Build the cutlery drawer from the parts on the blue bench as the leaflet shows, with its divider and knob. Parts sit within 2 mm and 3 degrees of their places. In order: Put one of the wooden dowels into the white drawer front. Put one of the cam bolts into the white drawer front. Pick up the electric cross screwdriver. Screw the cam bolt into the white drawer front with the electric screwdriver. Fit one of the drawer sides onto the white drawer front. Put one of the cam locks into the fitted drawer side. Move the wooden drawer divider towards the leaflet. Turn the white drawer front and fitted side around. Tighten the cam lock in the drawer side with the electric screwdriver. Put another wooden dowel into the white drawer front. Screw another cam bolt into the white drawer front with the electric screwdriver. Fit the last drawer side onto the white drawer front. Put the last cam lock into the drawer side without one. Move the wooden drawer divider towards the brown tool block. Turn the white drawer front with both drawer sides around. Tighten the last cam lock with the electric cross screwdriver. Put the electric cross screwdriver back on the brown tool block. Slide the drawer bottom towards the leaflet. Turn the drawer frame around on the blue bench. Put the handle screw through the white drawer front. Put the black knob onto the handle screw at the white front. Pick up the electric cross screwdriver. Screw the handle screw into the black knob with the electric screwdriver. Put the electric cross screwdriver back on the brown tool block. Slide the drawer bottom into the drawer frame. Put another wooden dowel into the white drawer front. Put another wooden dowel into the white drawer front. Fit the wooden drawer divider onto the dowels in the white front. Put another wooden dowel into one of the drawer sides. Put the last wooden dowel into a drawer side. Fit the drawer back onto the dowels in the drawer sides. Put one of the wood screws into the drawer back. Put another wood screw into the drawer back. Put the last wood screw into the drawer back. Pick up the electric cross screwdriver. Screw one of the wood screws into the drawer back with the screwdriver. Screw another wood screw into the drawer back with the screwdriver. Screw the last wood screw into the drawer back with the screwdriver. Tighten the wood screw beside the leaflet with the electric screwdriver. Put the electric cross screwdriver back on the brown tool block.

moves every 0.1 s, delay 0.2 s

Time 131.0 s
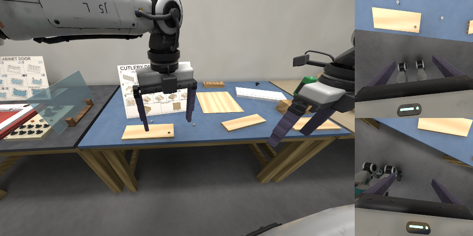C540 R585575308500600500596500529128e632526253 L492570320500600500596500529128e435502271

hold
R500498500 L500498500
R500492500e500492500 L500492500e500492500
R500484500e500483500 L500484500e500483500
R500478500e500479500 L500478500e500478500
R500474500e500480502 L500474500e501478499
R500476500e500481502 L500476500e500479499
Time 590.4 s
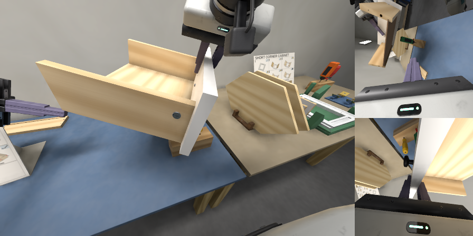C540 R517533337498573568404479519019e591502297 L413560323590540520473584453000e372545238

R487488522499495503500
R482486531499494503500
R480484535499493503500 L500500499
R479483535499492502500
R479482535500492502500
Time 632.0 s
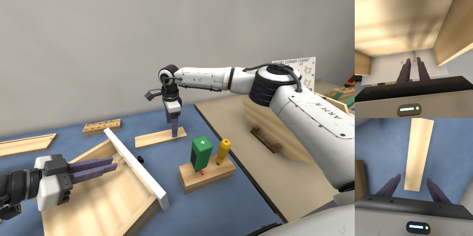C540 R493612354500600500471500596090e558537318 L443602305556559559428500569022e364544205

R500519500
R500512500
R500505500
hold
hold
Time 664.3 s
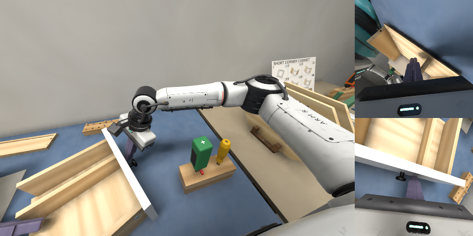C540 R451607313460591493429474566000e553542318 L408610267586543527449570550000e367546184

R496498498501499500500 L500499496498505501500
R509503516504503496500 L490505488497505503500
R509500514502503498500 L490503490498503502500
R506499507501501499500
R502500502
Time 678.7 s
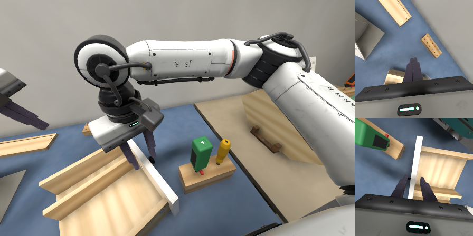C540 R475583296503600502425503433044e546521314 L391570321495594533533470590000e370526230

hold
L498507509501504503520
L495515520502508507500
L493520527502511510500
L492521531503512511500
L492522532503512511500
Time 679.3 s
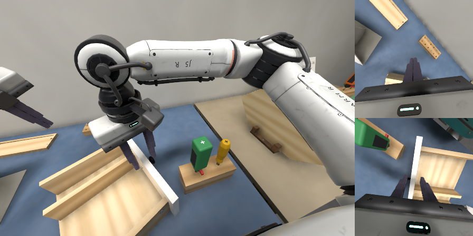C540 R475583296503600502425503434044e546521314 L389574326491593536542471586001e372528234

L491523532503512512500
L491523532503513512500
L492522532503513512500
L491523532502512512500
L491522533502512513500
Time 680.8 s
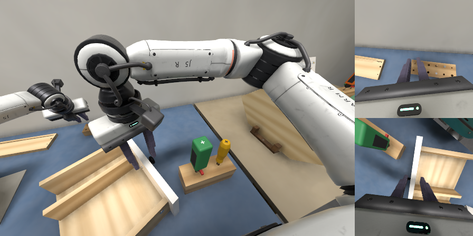C540 R475583296503600502425503433044e546521314 L380602366469579553586500551020e384539257

hold
L498509503
L496517505
L496518504
L498513503
L499510502
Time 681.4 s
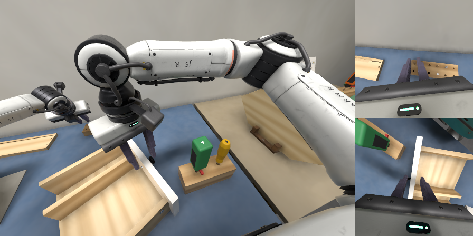C540 R475583296503600502425503434044e546521314 L379606367469579553586500551020e386542258

L499508501
L500505500
hold
hold
L500500500500500500480
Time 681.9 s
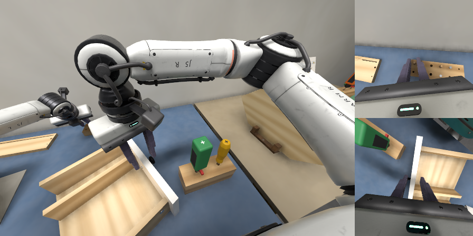C540 R475583296503600502425503434044e546521314 L378611368469579553586500551020e386544259

hold
hold
hold
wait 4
R503498500499506499460 L500492500
R505496500497512498460 L500484500
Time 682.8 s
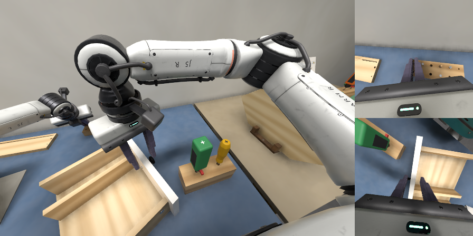C540 R475583296503600502425503433044e546521314 L378611368469579553586500551006e386544259

R507496501496516497460 L500480500
R507496500496517497500 L500482498
R507495500496517497473 L504487489501497495500
R507495500496517496500 L508490478503494490500
R507495499496518495500 L511490472503493486500
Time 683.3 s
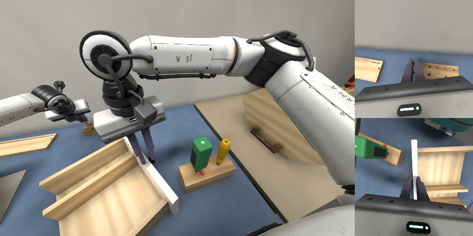C540 R478581296506600495411503454000e548520314 L379603367470579553586499551006e384540257

R507495500497518495500 L513490469503492484500
R508495500497517495500 L514490468502491484500
R508495500497517495500 L514489468502491484500
R507495500497517495500 L514489467501492483500
R507495500497516494500 L513490467501492483500
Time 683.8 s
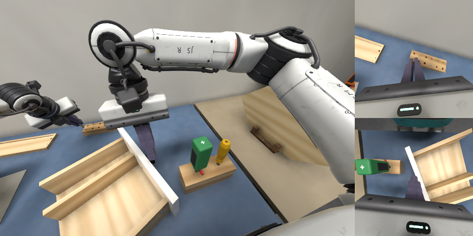C540 R482578296512598485401509486000e549519314 L385597351483582554574474562006e373539241

R507495500497516494500 L513489467500491483500
R507495500497517494500 L514489467500491483500e491497471
R507495500498517493500e502494498 L514489468499491484500
R507495500498516492500e501493498 L514490467498491484500
R507494500498516492500 L514489467498491483500
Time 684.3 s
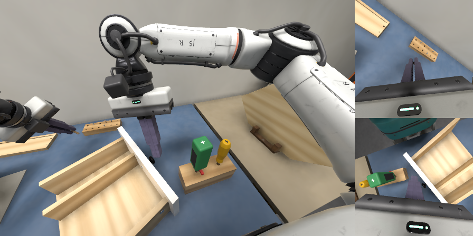C540 R486575296516596475404520517000e551517313 L392590333500584554551453572006e367537224

R508495499498516492500 L514489467498491483500
R507494500498516492500 L514488467497492484500
R507495500499516492500 L514488467497492484500
R507495500499516491500 L513489468496492483500
R508496499499515491500 L513490467496492483500
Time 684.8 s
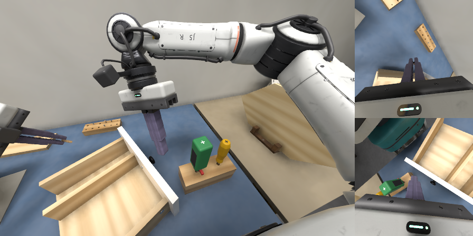C540 R490572296521592466418535544000e551515313 L399584314516584552522445581006e364539207

R508501498499515491500 L513492468495492484500
R509509496499515491500 L514495468494492485500
R509524492499511494500 L514500468494492485500
R509538488499506497500 L513505468494492484500
R509547486 L512510469493492484500
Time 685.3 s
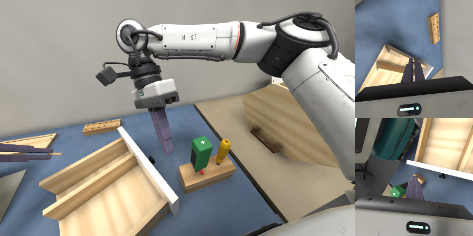C540 R495574294524587457440548564000e553516313 L407580296532581549493450586006e366541190

R509549486500501499500 L512514470492492485500
R508549486 L513516470492493485500
R508547486 L513516469492493485500
R507539488e502512503 L512516469492493486500e513506471
R505528491e501511502 L512516469491493486500
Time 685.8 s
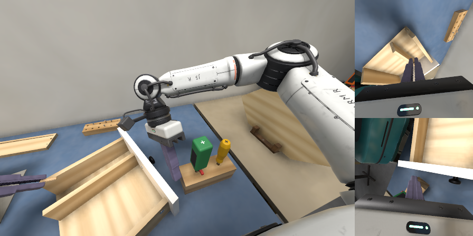C540 R499600287525586456444550566000e556527316 L413586279548575545467468589006e371543173

R502515496 L512515469490494486500
L512516468490494486500
L512516468490494486500
L512516469489494487500
L512515469488495487500
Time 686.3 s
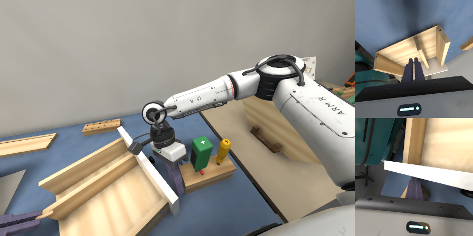C540 R501610283525586456444550566000e556530317 L420595262562568539450495587006e380545159

L512515469488495487500
L512516469488495487500
L512516468488495488500
L511515468488496488500e510496490
L512515469487497488500e507497492
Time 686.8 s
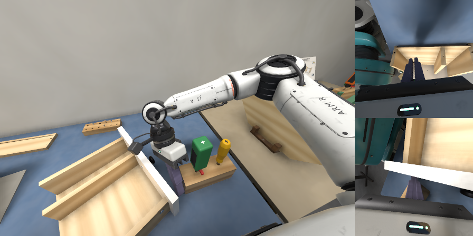C540 R501610284525586456444550566000e556530317 L427604245574559533444527578006e387541151

L512515469486497488500
L511515469486497489500
L510513473488497490500
L508511477490498492500
L505506487494499495500
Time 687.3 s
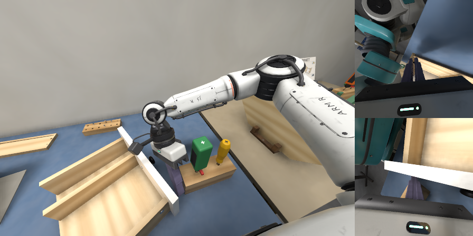C540 R501610284525586456444550566000e556531317 L433612227584548525448557564006e389539148

L501502496
hold
hold
hold
hold
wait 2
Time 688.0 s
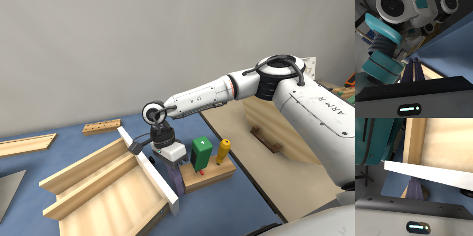C540 R501610284525586456444550566000e556531317 L434614223586545523451565558006e389538149

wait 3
R496500496
R493501492499499501500
R493501492 L500500500
R495500495500500500500
R496500497
R497500498
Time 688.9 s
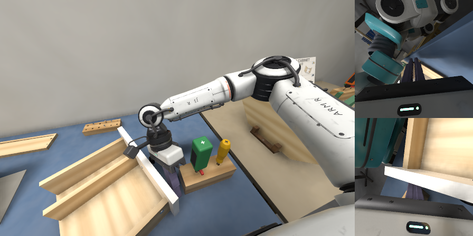C540 R498611281525586456443550565000e554531317 L434614223586545523451565558006e389538149

R498500498
hold
hold
hold
L507500506
L514499512
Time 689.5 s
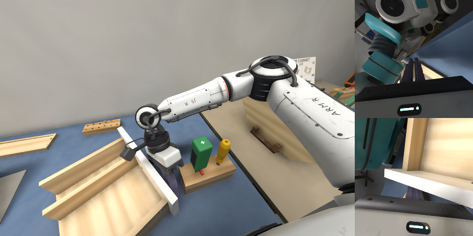C540 R498611280525586456443550566000e552531317 L434614223586545523451565558006e389538149

L514499512500499500500
L511500509
L508500507e498503501
L505499505e499503501
L504499505e499503501
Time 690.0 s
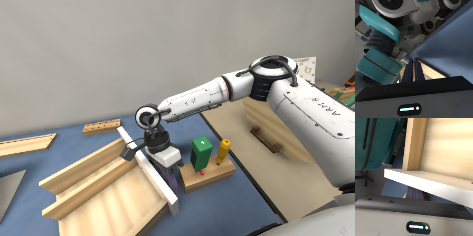C540 R498611280525586456443550566000e552531317 L440614227586545524450565558006e386539151

hold
hold
L497499498
L491500492
L486501486501500500500
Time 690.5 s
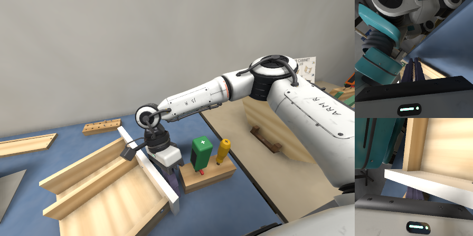C540 R498610280526586456443550566000e552531317 L441614228586545523451565558006e386540151

R499500499 L484501486
L490501491
hold
hold
L500500500
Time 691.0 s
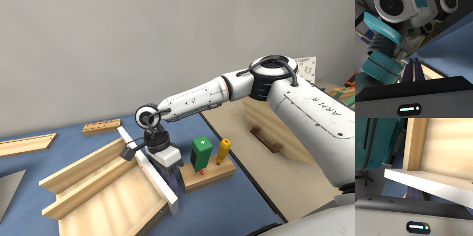C540 R498610280525586456443550566000e552531317 L435614223586545524450564559006e389538148

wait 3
L506500507502498498500
L512499514504496496500
L512499513503496497500
L509499510502497498500
L507500507
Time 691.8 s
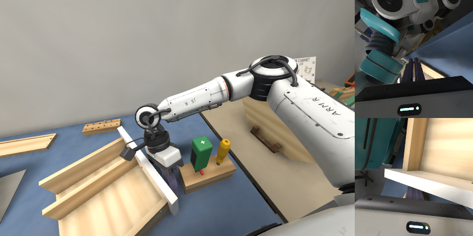C540 R498611280525586456443550566000e553531317 L438614226587541528451564559006e388540149

L505500504
L502500502
Le501504499
hold
hold
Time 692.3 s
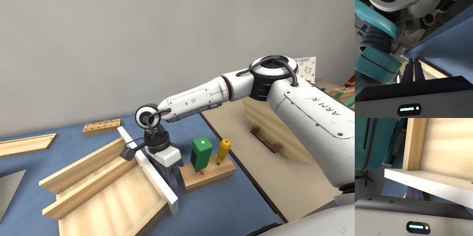C540 R498611280525586456443550566000e553531317 L440614229587539530451564559006e388541150

R498500498499501501500 L503501501
R497500497 L504501502
R495500496499501502500 L506500503500500499500
R494499495498501502500 L508500505
R493499494498501503500 L509500505
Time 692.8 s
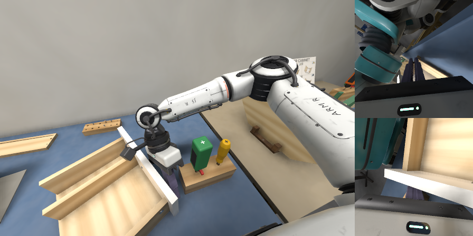C540 R498611280525586456444550566000e553531317 L441614229587539530451564559006e388541150

R493499494498501503500 L509500506501499500500
R492499493 L509500505
hold
L507499503500500499500
hold
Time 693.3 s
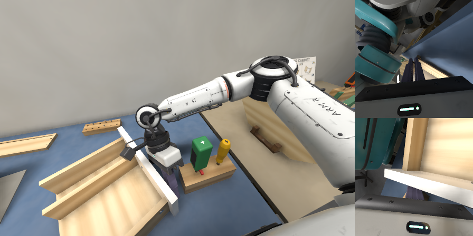C540 R498611280525586456443550566000e552531317 L442614230587539531450564559006e387542150

R493500494 L506500503
R496500496498501502500 L503500501
R499500498499501501500 L501501500499501500500
R500500499500500500500 L500501500
hold
R499500500499501501500
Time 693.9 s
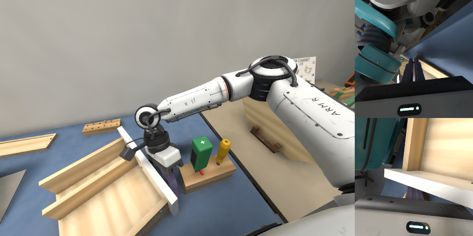C540 R498611280525586456443550566000e552531317 L442614230587539530451564559006e387542151

hold
L500501500500500501516
hold
hold
hold
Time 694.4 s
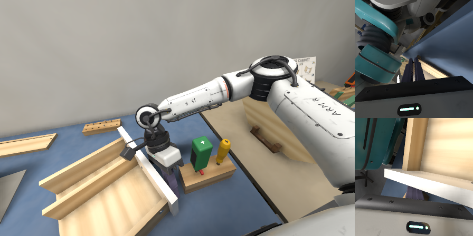C540 R498611280525586456444550566000e553531317 L442614230587539530451564559006e387541150

L499500498
L492498494
L485497491501500500478
L486498492506499503500
L490500494510498506500
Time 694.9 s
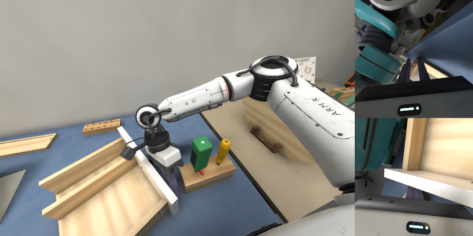C540 R498611280524586456443550566000e553531317 L440613229587540530450564559022e389541149

L496501496512498507500
L500502498513499507500
L501502500514499508500
L501502500513498509500e518494489
L501502499511498508500e512490494
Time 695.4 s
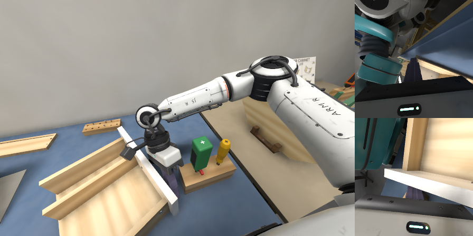C540 R498611280524586456444550566000e553531317 L437614226581542541442544569000e400540140

L500502499509499506500e507490496
L500501500505499503500
L500500500
L500500500500500500500
hold
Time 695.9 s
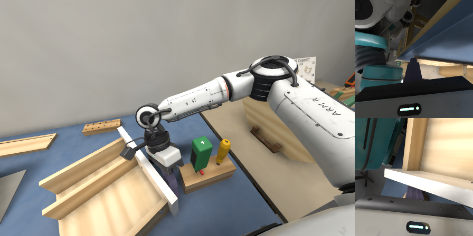C540 R498611280524586456444550566000e553531317 L437615226575543550436526573000e404537138

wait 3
L504500504e491494506
L508500508501501500500e485492509
R498500498 L509500508e488497508
R496499497499500501500 L507499506500500499500
R495499495498501502500 L507499505
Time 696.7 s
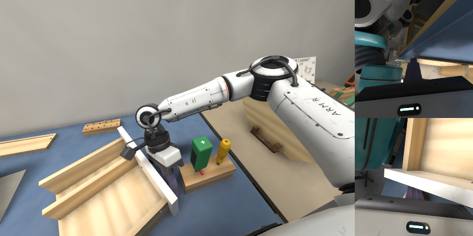C540 R498611280524586456444550566000e553531317 L439614228576542550437525574000e399535140

R493500494498502503500 L510498507501500499500
R491500492498502504500 L513497509
R490499491497501504500 L515497510502501498500
R488499490 L516497511
R488499489496502504500 L516496511
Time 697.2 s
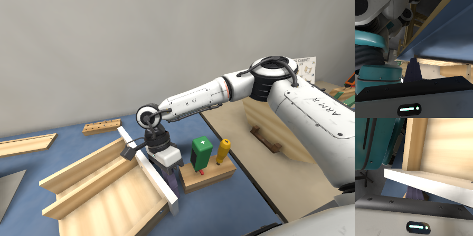C540 R498611280524586456444549566000e553531317 L440614230575542550437526573000e399535141

L516496510
L515496510
hold
hold
R482500484495504508500 L522494514503501496500
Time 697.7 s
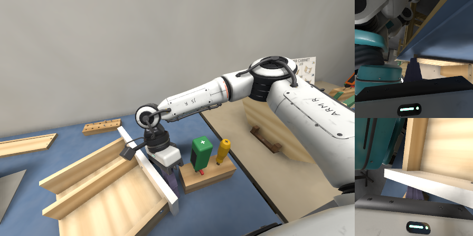C540 R498611280525586456444550566000e553531317 L441614230576542550437526573000e398535141

R479500481494505510500 L527493518
R483498484495503507500 L519495512502500497500
R500500500500500500500 L500500500500500500510
L500500500500501500505
hold
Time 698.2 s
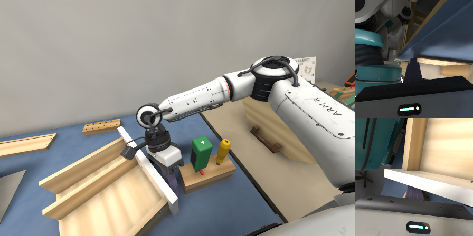C540 R497610280525587457443549566000e552530317 L441614230576541551437526573000e398535141

hold
hold
R499499498498500500500 L501500501500499500500
R499499496498500500500 L501499502
R498499496
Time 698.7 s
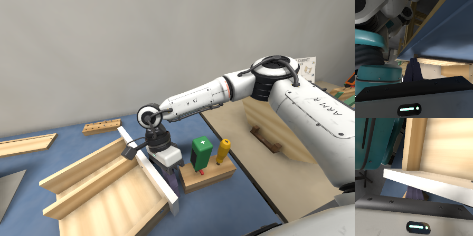C540 R498611280524586455444550566000e553531317 L442614231576542550437526574000e398536142

R497499497499501501500
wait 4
R495500496498501502500 L504499504
R493500494498501503500 L507498506501499499500
R489499491497502504500 L511497508501500498500
R486499488496502506500 L515496510502500497500
